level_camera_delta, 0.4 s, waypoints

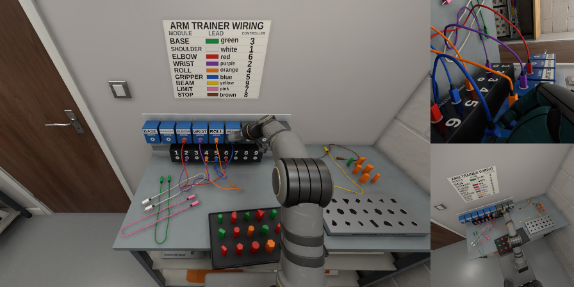R 81 487 603, -1 79 61, -100 0 -2, 1, tips 14 30 104, 14 50 105, 5 38 53. Base. Camera 667, 0 63 77, 100 0 0

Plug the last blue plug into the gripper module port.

R503501510500500500499t501522490i503478490m500500500 B500500500
